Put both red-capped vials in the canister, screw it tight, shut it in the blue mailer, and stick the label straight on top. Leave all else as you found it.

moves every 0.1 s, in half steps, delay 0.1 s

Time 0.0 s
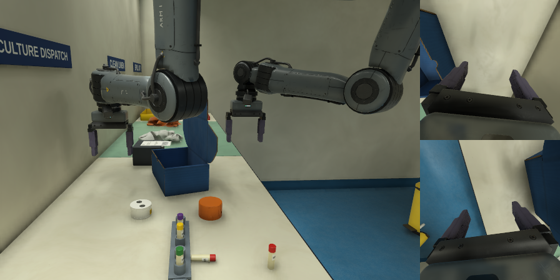C513 R524553476500600500401500490094e586508410 L422561457500600500401500490094e480510390

hold
B497498501
B491494503
B482487506
B473481509
B464475512
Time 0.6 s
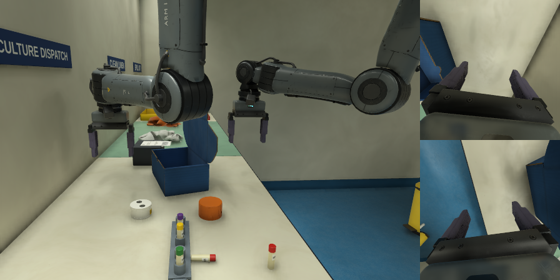C513 R528553469500600500401500488094e591508404 L426561449500600500401500488094e486510382

B458470515
B453466517
B449464517
B447462518
B447462519
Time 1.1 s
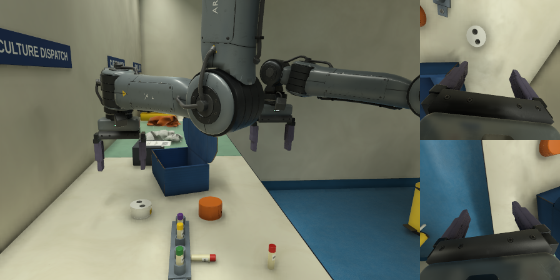C513 R545553444500600500402500482094e611508383 L444561417500600500402500482094e507510355

B448463518
B451464517
B455467516
B460472514
B467477511
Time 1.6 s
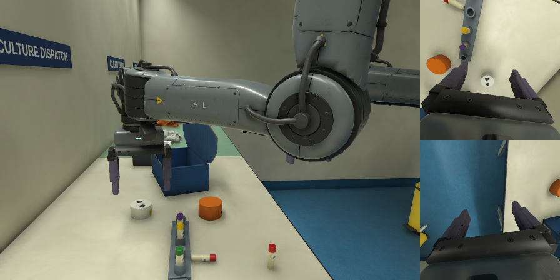C513 R563553420500600500403500476094e632508364 L464561387500600500403500476094e531510329

B475482509
B484488506
B493495502
hold
hold
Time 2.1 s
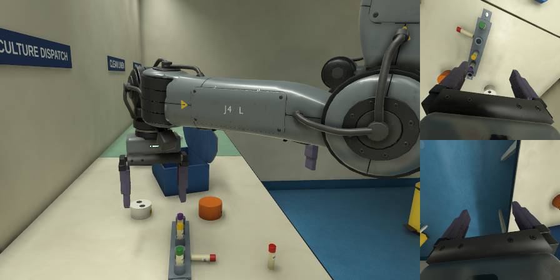C513 R568553414500600500403500474094e639508359 L470561379500600500403500474094e538510322

hold
hold
hold
hold
L516496497507500505460
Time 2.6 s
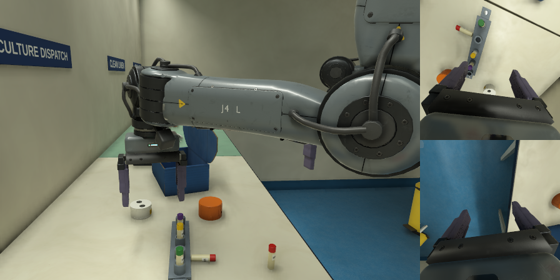C513 R568553414500600500403500474094e639508359 L470561379500600500403500474094e538510322

L536494495514500509460
L565496489521502514460
L587492485528502517500
L604492480525502515500
L610498477516502511462
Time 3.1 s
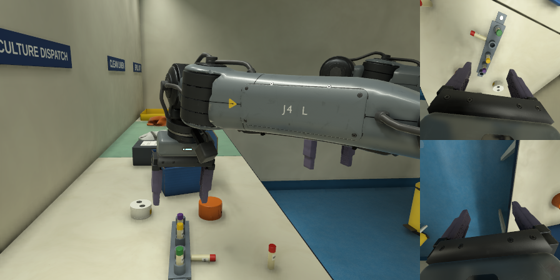C513 R568553414500600500403500474094e639508359 L489559375487597519404492474065e554507298

L613506474504502501500
L617512471492502491500
L617518471479502486500
L606522471472502481500
L577520477475502485500
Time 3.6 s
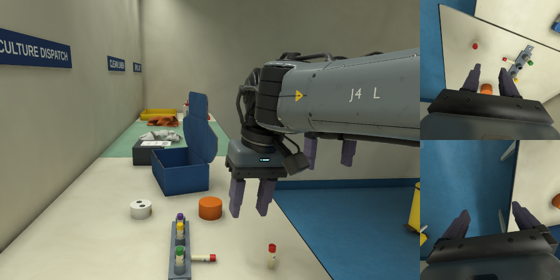C513 R568553414500600500403500474094e639508359 L519562367494599509403497476042e547500276

L550514486482502489500
L521506492491502494500
L508502498495500497500
L502502500498500498500
hold
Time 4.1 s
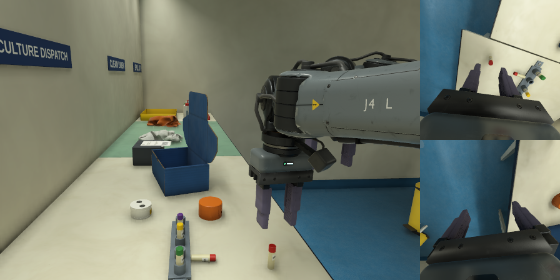C513 R568553414500600500403500474094e639508359 L526564365500600500403500477042e549501279

hold
hold
L500510500500500500488
L498522498
L496536499
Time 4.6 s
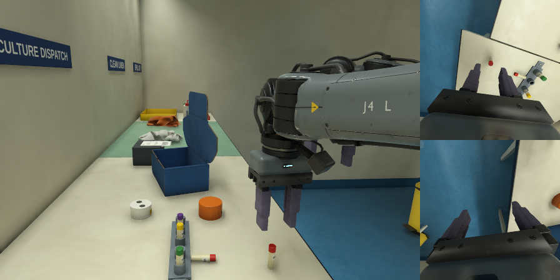C513 R568553414500600500403500474094e639508359 L526566365500600500403500477042e549501279

L496544501
L498546500
L498542500
L500530500
L500518500500500500480
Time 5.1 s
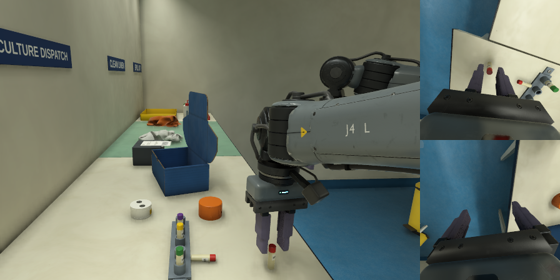C513 R568553414500600500403500474094e639508359 L525578365500600500403500477030e544502279

L500508500
L500502500
hold
hold
L500490500500500500497
L500474500
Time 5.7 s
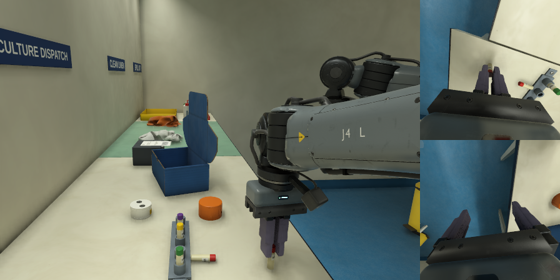C513 R568553414500600500403500474094e639508359 L525578365500600500403500477012e544502279

L498456509500498500500
L492442522500496500500
L477442547500494500500
L463450570500490500500
L446460588500486500500
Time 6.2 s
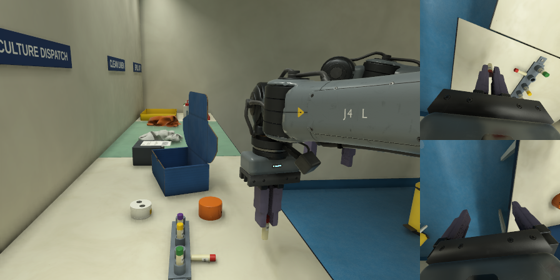C513 R568553414500600500403500474094e639508359 L521564375500600500404500472012e549506289

L432468593500486500500
L422476591500484500500
L415480586500484500500
L407486577500484502500
L402492572500484502500
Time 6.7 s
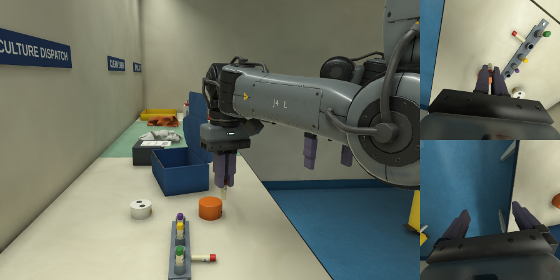C513 R568553414500600500403500474094e639508359 L499558399500600500409500459012e539510318

L396498563500484500500
L393500557500484500500
L389506548500486502500
L388512540500486502500
L389516528500484502500
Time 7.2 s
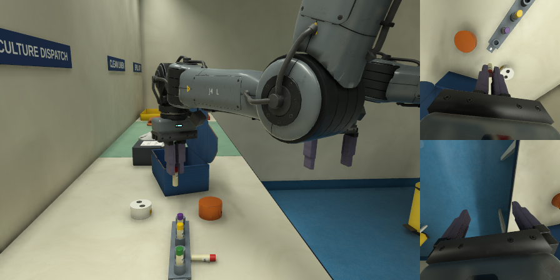C513 R568553414500600500403500474094e639508359 L470559414501600499416500446012e521505340

L396518518502486502500
L422518507502490502500
L453514501500494502500
L480508500
L492504500
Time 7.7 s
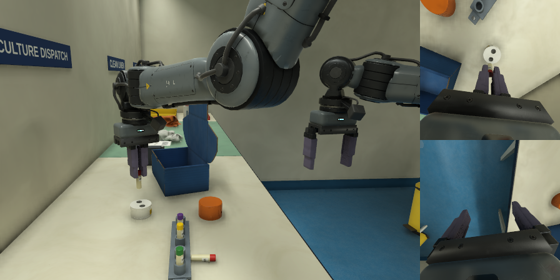C513 R568553414500600500403500474094e639508359 L452563416500600500421500439012e509499347

L498502498500500500500
hold
L500500500
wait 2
L502506498
L504516497
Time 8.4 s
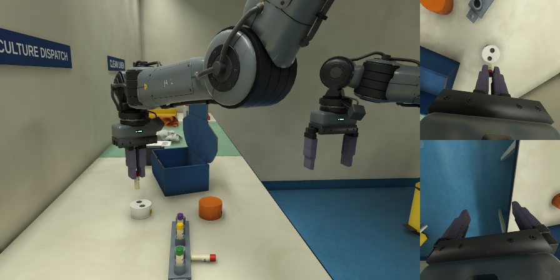C513 R568553414500600500403500474094e639508359 L451563416500600500421500439012e509499347

L507528495
L505536495
L504538497
L500536500
L500532500
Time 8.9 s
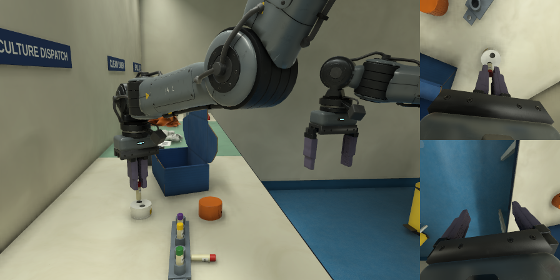C513 R568553414500600500403500474094e639508359 L452571415500600500421500439012e508498347

L500528500
L500522500
L500514500500500500512
L500506500
hold
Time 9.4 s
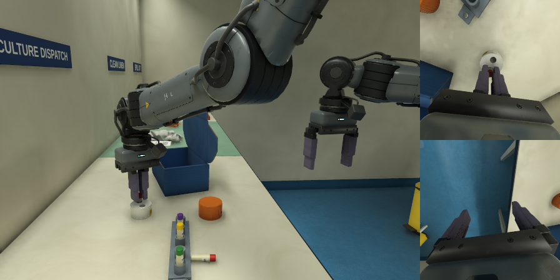C513 R568553414500600500403500474094e639508359 L452577415500600500421500439012e507498348

hold
hold
hold
L500498500
L500488500
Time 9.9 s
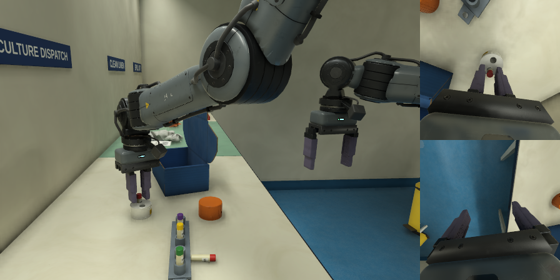C513 R568553414500600500403500474094e639508359 L452578415500600500421500439024e507498348

L502474498
L507458493501496504500
L517448484502490508518
L540456464501478518500
L562470443501466528500
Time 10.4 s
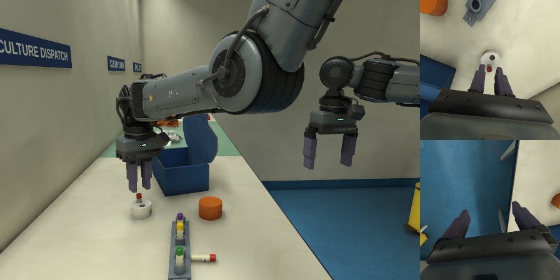C513 R568553414500600500403500474094e639508359 L455567413495600501425497434024e514504338

L580486427505460534500
L585494424509458537500
L585500426511458537500
L582506431513462534500
L575510436514466530500e383440443
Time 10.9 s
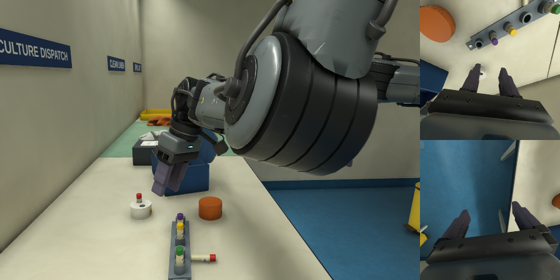C513 R568553414500600500403500474094e639508359 L476564394463593500458483411042e504503304

L566512442515470526500
L559512446515474524500
L557514446515474524500e422448550
L555516447515474526500e447462561
L551516447517474525500e474480564
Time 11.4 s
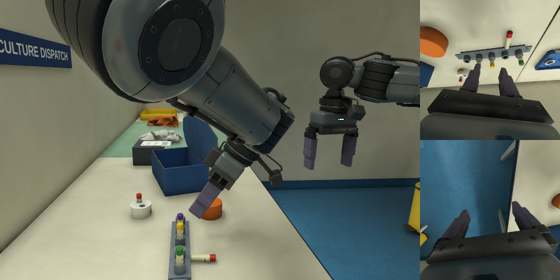C513 R568553414500600500403500474094e639508359 L494567379441581500486490401042e480488311

L543514457516480521500e494496552
L532514467511486516500e506504540
L517508480506490509500
L507502493503496504500
hold
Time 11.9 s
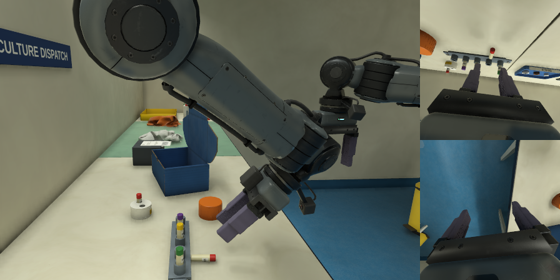C513 R568553414500600500403500474094e639508359 L503570370430571499501500400042e480487321

hold
hold
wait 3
L498500502
hold
hold
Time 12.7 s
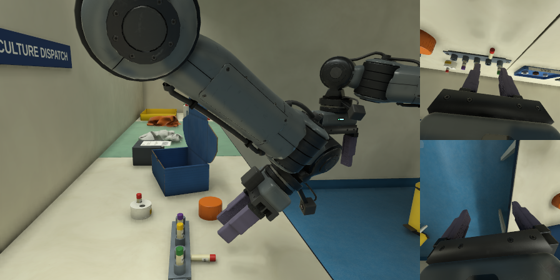C513 R568553414500600500403500474094e639508359 L503570370429571499501500400042e480487321

hold
L494510499500498500488
L486522501
L480536500
L476546501
L480546500
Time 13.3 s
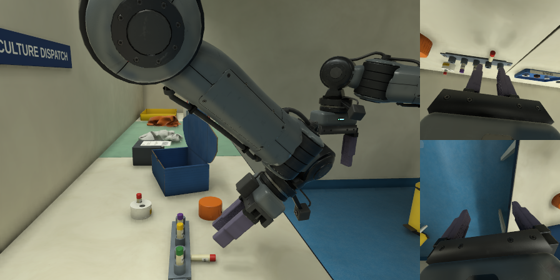C513 R568553414500600500403500474094e639508359 L499576370429571499502500400030e482489320

L486538501
L494526501
L496516501500500500480
L498508500
hold
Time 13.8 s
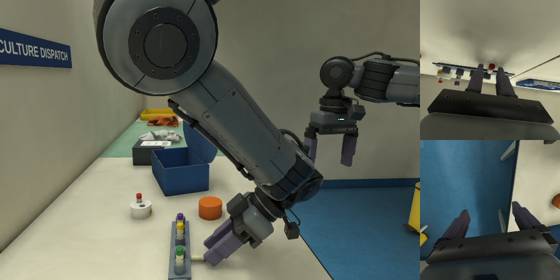C513 R568553414500600500403500474094e639508359 L496584370429571498502500400030e484491320

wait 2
L500500500500500500497
hold
L500500500500500500497
L502498500
L504486499
L504470499
